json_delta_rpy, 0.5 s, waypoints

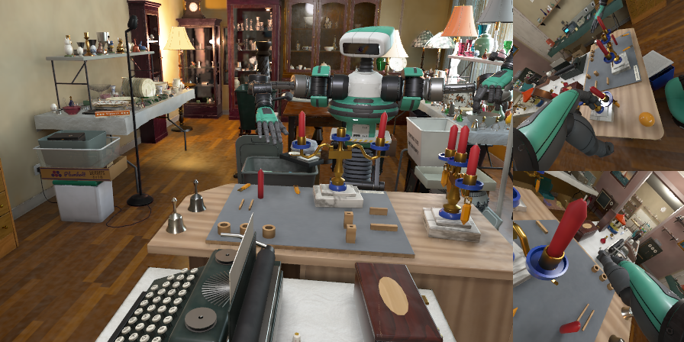R 594 -325 239, 12 4 -99, 91 39 13, 29, tips 55 104 74, 27 141 100, 4 153 102, -18 145 97, -40 123 85. L 423 414 372, -2 3 -100, -53 85 4, 76, tips 15 -1 124, 24 -92 125, 6 -93 125, -10 -40 66, -21 -39 59. Base. Camera 1972 -55 609, -92 -22 -32, -23 97 0

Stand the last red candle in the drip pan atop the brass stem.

{"right": {"position": {"x": -18.9, "y": -47.8, "z": -66.5}, "rotation": {"roll": -2.6, "pitch": 7.3, "yaw": 2.4}, "thumb": {"thumb_x": -0.3, "thumb_y": 0.3, "thumb_z": 0.1}, "index": {"index_x": 0.2, "index_y": 1.8, "index_z": -3.2}, "ring": {"ring_x": -0.1, "ring_y": 0.0, "ring_z": 0.0}}, "left": {"position": {"x": 0.1, "y": 0.2, "z": -0.1}, "rotation": {"roll": 0.0, "pitch": -0.1, "yaw": 0.0}, "grip": 0.79, "thumb": {"thumb_x": 0.2, "thumb_y": -0.3, "thumb_z": 0.0}, "index": {"index_x": 0.0, "index_y": 0.2, "index_z": 0.0}, "middle": {"middle_x": 0.0, "middle_y": -0.6, "middle_z": 0.0}, "ring": {"ring_x": 0.0, "ring_y": 0.0, "ring_z": -0.7}, "little": {"little_x": 0.5, "little_y": -0.1, "little_z": -0.5}}, "base": {"forward": -0.1, "left": 0.0, "turn_left": 0.0}}
